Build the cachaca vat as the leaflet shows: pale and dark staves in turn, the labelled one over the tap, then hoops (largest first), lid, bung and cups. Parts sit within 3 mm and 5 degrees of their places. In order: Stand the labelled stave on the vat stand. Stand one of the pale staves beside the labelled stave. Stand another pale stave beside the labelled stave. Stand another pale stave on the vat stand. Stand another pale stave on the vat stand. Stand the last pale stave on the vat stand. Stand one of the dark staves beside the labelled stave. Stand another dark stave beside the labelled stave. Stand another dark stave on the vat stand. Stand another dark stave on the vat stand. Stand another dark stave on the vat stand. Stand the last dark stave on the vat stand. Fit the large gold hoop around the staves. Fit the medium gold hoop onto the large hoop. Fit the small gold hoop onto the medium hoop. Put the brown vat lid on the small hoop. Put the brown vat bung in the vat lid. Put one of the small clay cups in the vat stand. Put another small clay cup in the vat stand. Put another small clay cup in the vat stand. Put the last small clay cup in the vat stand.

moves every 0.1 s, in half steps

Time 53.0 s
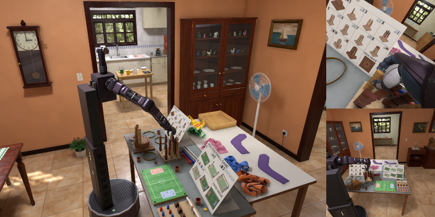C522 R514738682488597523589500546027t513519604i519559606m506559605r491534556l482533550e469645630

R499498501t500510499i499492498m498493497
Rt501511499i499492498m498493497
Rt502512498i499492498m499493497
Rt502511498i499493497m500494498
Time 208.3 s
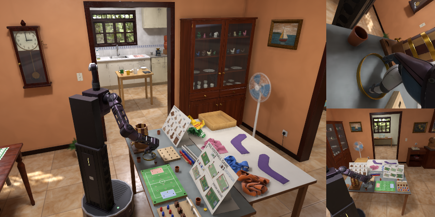C522 R467774653515598515424502565081t514503605i519600599m504599604r492533555l482533550e428693620

R499516501e499518513
R499510501e502512510
R499506501e502508507
hold
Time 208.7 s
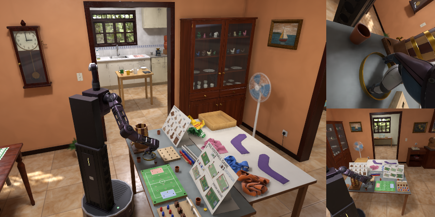C522 R467776653515598515424502565081t514503605i519600599m504599604r492533555l482533550e427696622

hold
Rt500499500
hold
Ri500503498m500504498
Rt499496500
Rt499495500m500504499
Rt499495500i501503498
Rt499494499
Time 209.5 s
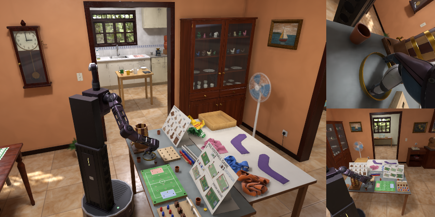C522 R467776653515598515424502565081t513499605i519601599m504603603r492533555l482533550e427696622

Rt499491498m499502499
Rt499488497m499503499
Rt500486496m499505498
Rt501484495i500503498m499507497
Rt501482494i500503498
hold
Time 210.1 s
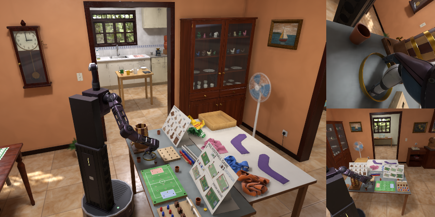C522 R467776653515598515424501565081t512496605i519599600m503601604r492533555l482533550e427696622

R500500503
hold
R500498503
R500492503
R499484501e504484487
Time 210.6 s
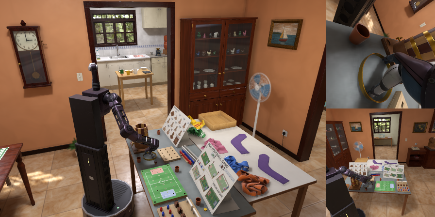C522 R468775653515598515424502565081t512495605i519598600m503599604r492533555l482533550e427695622

R499472501e508472480
R497466503e509466479
R499474504500498500500
R497488503
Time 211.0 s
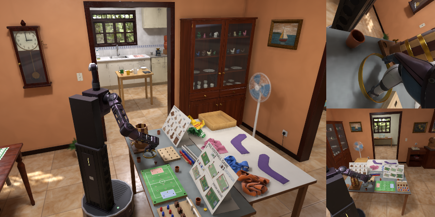C522 R467770653515598514424502565081t512495605i519598600m503599604r492533555l482533550e428690618

hold
hold
hold
R499476501e505480489
R500450500e509452476
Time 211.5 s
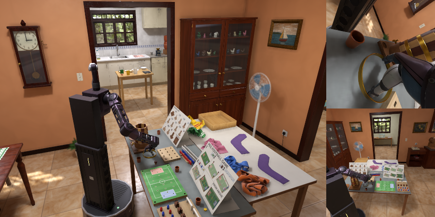C522 R467769653515598515424502565081t512494605i519598600m503599605r492533555l482533550e428688617

R501416501e516420466
R500394503e516400463
R499376504501500501500e513388466
R496368507e509382473
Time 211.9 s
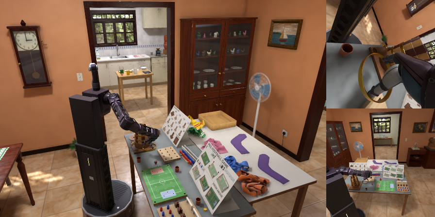C522 R468752653515598514424502565081t512494605i519598601m503599605r492533555l482533550e431669610

R492366517e504388482
R485370533501500501500e490408485
R476380554
R466394573
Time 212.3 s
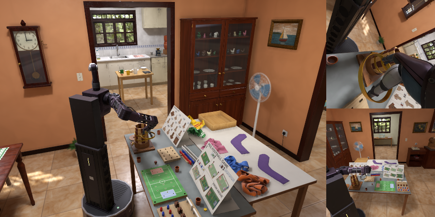C522 R465722659514598515424501565081t512494605i519598600m503599605r492533555l482533550e430649606

R456418593503500500500
R449436609e519480509
R446456614e537492522
R446468614503502503500e550496529
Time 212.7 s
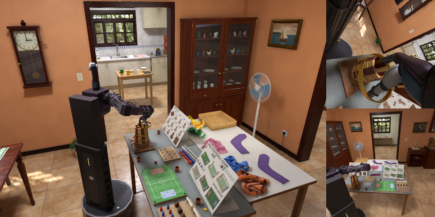C522 R455708679515598516424501565081t512494605i519598600m503599605r492533555l482533550e433643608

R453486599
R465498577
R477522550
R489538526
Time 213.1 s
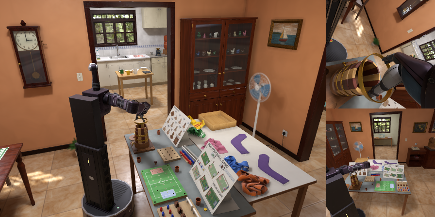C522 R447709695513598516424500565081t512494605i519598600m503599605r492533555l482533550e444642615

R496546510
R497544503
R499526501
hold
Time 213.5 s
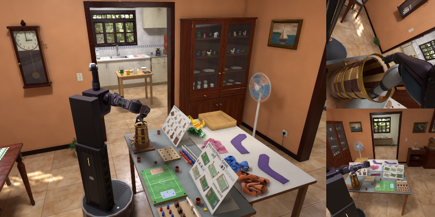C522 R447717695513598516424499565081t512494605i519598600m503599605r492533555l482533550e447644618

R497500503
hold
hold
R502502504494498506500
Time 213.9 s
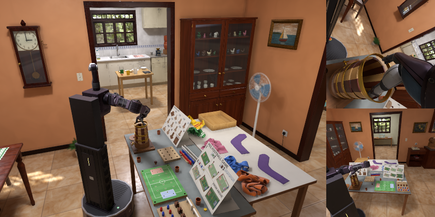C522 R447717696513598517424499565081t512494605i519598600m503599605r492533555l482533550e447644618

R503506508488498513500
R503508508488500513500
R502510507490500507500
R499508501493500504500e509510508
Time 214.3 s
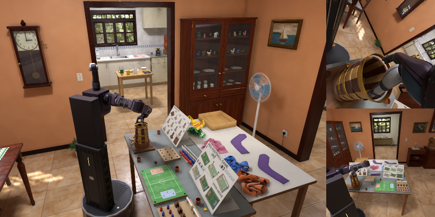C522 R447719696506599509424498565081t512494605i519598600m503599605r492533555l482533550e452644622

R496506499
R496502499501500499500
R494500497503500497500
R494500497508500494500
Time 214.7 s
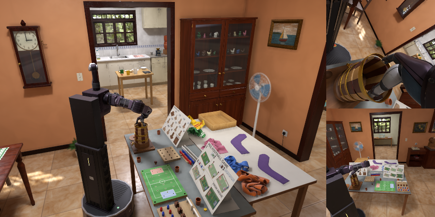C522 R447720696506599509424499565081t512494605i519598600m503599605r492533555l482533550e452645622

R494500497512500490500
R496500499514500488500
R497500500511500488500
R500498503504500496500
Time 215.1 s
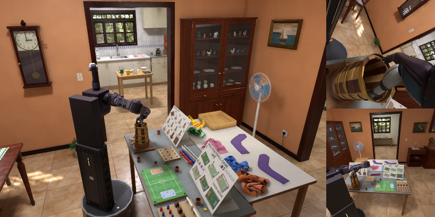C522 R446720695513598517424499565081t512494605i519598600m503599605r492533555l482533550e448645619

R502498504497500503500
hold
R499500504
hold
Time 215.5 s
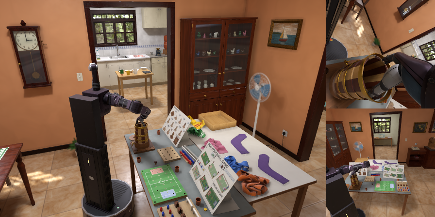C522 R447720695512598516424498565081t512494605i519598600m503599605r492533555l482533550e449645619

hold
hold
R497488503499500499500
R497480503498500496500
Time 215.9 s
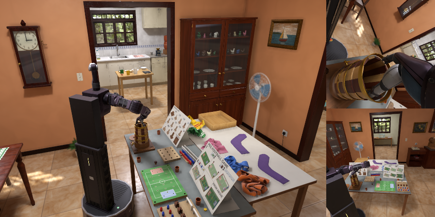C522 R447719696512598516424499565081t512494605i519598600m503599605r492533555l482533550e449644619

R497484503
hold
hold
hold
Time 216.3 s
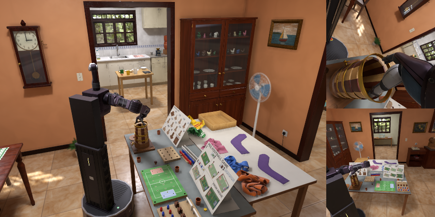C522 R446717696513598516424500565081t512494605i519598600m503599605r492533555l482533550e448644619

R502502507493500507500
R503504508488502513500
R503508508488502513500
R502510504490500507500
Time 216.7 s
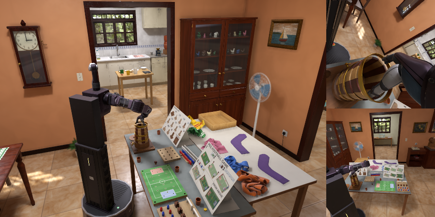C522 R447718696506599509424499565081t512494605i519598600m503599605r492533555l482533550e451644622

R499510501
R496506499
R494504497
R494502497501500499500
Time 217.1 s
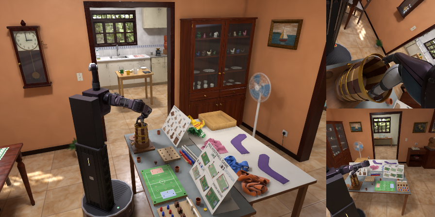C522 R447720696506600508424500565081t512494605i519598600m503599605r492533555l482533550e452644623

R496500499507500496500
R496500499512500490500
R496500499514500488500e477506478
R496498499512500490500
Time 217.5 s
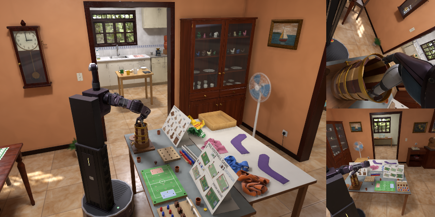C522 R446720695512598515424499565081t512494605i519598600m503599605r492533555l482533550e449644620

R497498503506500494500
R500500506499500501500
hold
hold
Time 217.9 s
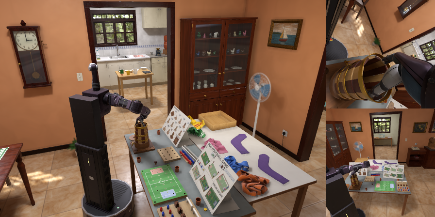C522 R446720696512598516424499565081t512494605i519598600m503599605r492533555l482533550e449645619

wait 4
R499500501
hold
hold
hold
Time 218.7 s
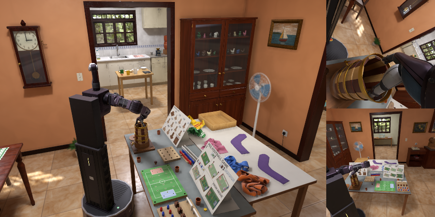C522 R446720695512598516424499565081t512494605i519598600m503599605r492533555l482533550e449645619

Rt500511500i501480505m502479501
R497498503
R496498504t501510500i501480503
R496496504i500494500m501490499
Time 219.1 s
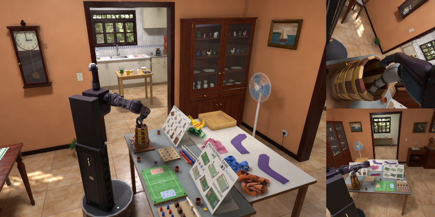C522 R446720696512598516424499565062t512503605i520576605m505579605r492533555l482533550e449645619

R497494503t500503500i500495500m500496500
R499492501t500503498i500499500m500501500
R499488501t500517497i499492500m500495500r500501499l500500499
R497486503t500499499i500499500m500497500r500500501l501500500
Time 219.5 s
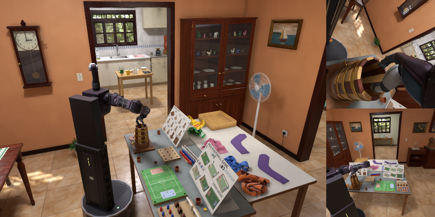C522 R446718696512598516424499565047t513513604i519571605m505574605r492534555l482533550e448644619

Rr500500501
Rl500500501
R500500503t500496500
hold
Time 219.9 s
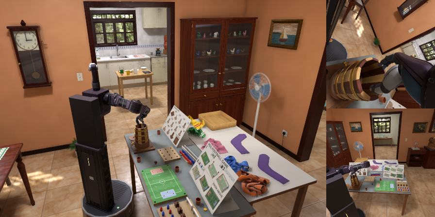C522 R446717696512598516424499565055t513505604i520573605m505573605r492533556l482533550e448644619

hold
R497476503499500499500t500501500
R497454503497498500500
R497442503499492501500
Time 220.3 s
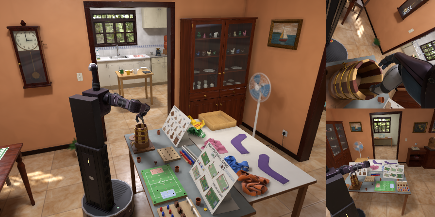C522 R446711696512598515423500564055t513506604i520573605m505573605r492534556l482533550e447643618

R497446506497486503500
R491464521497482503500i500499500
R480488542494480503500
R466518567493472504500
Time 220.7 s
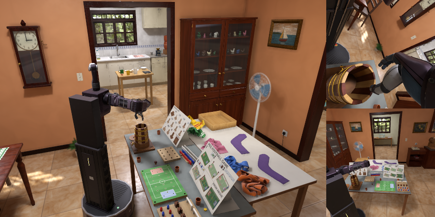C522 R443706701508599514416500554054t513506604i520572605m505573605r492533556l482533550e450643621

R454540589490464504500
R450556602490458504500
R446566606489456503500
R446574600490456502500
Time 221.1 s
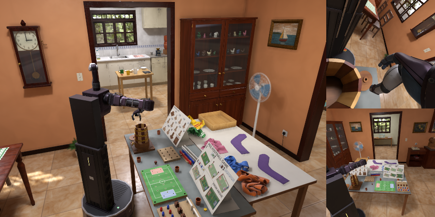C522 R433718720502600507404500526054t513506604i520572605m505573605r492534556l482533550e469652649

R446582595492458500500e535560666
R454594583493464502500
R461606570494468500500
R473618543494474500500
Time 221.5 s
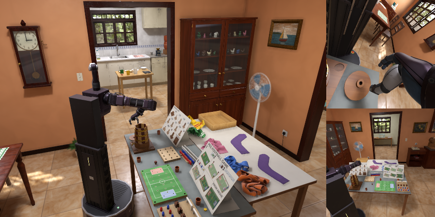C522 R424738736500600502400500502054t513506604i520572605m505573605r492534556l482533550e472665680

R485624522496480499500
R493620507499486499500
R497606500500490497500
R499582499
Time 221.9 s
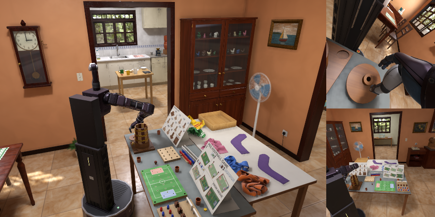C522 R423761738500600499400500492054t513506604i520572605m505573605r492534556l482533550e466678692

R499556499
R500528500
hold
R499500499500500500500
hold
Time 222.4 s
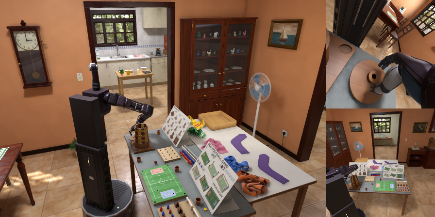C522 R423766738500600500400500492054t513506604i520572605m505573605r492534556l482533550e464683694

R497498500
R500502500t500506500i500495500m500495500
R500508500
R500516497t500506500i500495500m500495500
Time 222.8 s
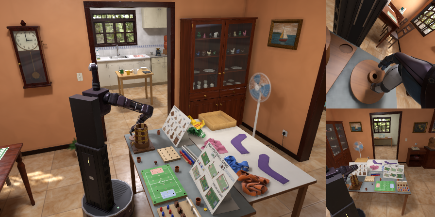C522 R423768738500600500400500492045t513511604i520568605m505569605r492534556l482533550e464683694

R500520497t500504500i500495500m500495500
R499520499t500504500i500495500m500495500
R497516500t500504500i500495500m500495500
R497512500t500504500i500495500m500495500
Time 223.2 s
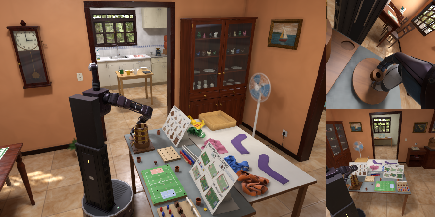C522 R423771737500600500400500492035t513515604i520562605m505563605r492534556l482533550e463685694

Rt500504500i500495500m500495500
Rt500504500i500495500m500495500
Rt500504500i500501500m500495500
Rt500501500i500499500m500499500
Rt500507499i499496499m500497499r500500499l501500499
Rt501514497i499492498m500493497r500500497l501500498
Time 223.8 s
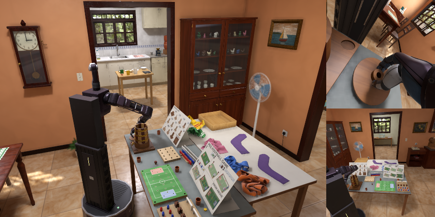C522 R423772737500600500400500492029t513518605i520559605m505559606r492534556l482533550e462686695

Rt501512497i499494498m500494497
R497496500t501513497i499493499m500493498l501500498
R497488500r500500498l500500498
R500476500r500500498
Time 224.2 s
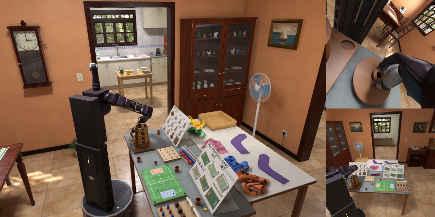C522 R423771737500600500400500492027t513519604i520558605m505558605r492533553l483533548e463685694

R499468499t501513497m499492497r500500498l500500498
R497470500t501514497r500500498
R497482500t501516496i499492498m500492497r500500498l500501498
Rt501518496i499491498m500491497r500500498
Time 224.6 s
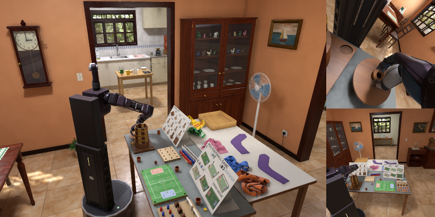C522 R423766737500600500400500492026t513519604i520558605m505558605r492533550l482533545e464682693

Rt501518495r500501498l500501498
hold
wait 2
Rr500501499l500501499
R497498497
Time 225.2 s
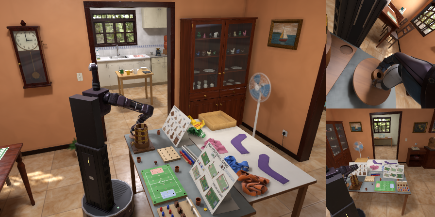C522 R424766737500600500400500492026t513520604i520558606m505558605r492535548l482535543e464682693

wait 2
Rr499501499
hold
R499494501
R497478500500502500500
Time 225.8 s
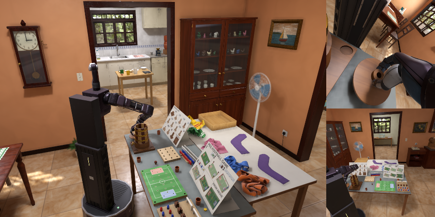C522 R423766737500600500400500492026t513520604i520558606m505558605r491536547l482535543e465682693

R497454500500506500500
R497426500500512500500e524454478
R500402500500516500500e528440471
R499384499499520501500
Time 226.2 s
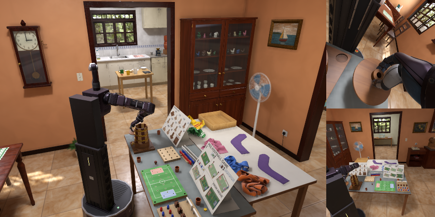C522 R424752737500600500400500499026t513520604i520558606m505558605r491536547l482535543e469674689

R499376499499522501500
R503374491499524501500
R509374479497526500500
R519390460497526500500t500517495
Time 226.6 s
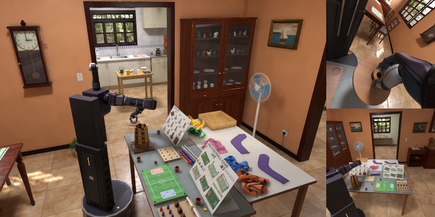C522 R425727735500600499401500516026t513520604i520558606m505558605r491536547l482535543e473662678

R528408444499524501500
R541434423497522503500
R550454407497522503500
R554476397499522501500
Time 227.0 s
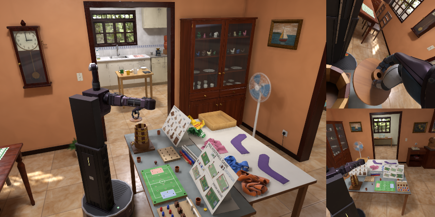C522 R433712721499600498405499532026t512520604i520557606m505558605r491536547l482535543e471653654

R554490394499520501500
R549500405497514500500
R542504424497508500500e457488429
R529510450e471494455
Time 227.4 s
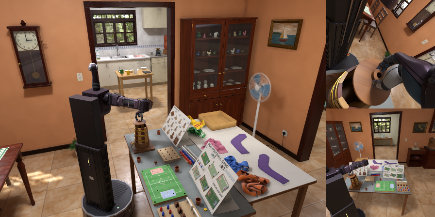C522 R443711701498600498409499542026t512520604i520557606m505558605r491536547l482535543e461647633

R516512471
R507510487
hold
hold
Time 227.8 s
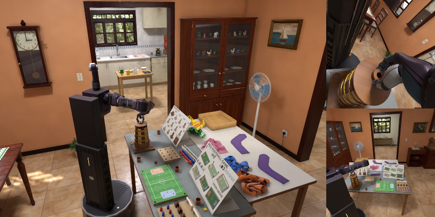C522 R446713697498600498409499542026t512520604i520557606m505558605r491536547l482535543e459647630

hold
hold
hold
R499498504
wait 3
R499502501
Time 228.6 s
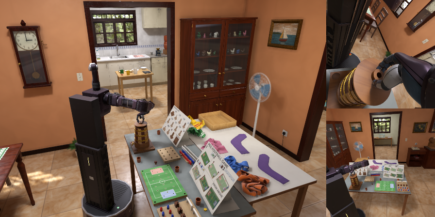C522 R446713697498600498409499542026t512520604i520557606m505558605r491536547l482535543e459647630

R499508501
R499510501
R499510501
R499508501
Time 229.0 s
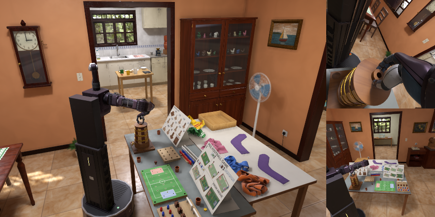C522 R446715697498600498409499542026t512520604i520557606m505558605r491536547l482535543e459647631

R499508501
R499508501
R499506501
R499506501
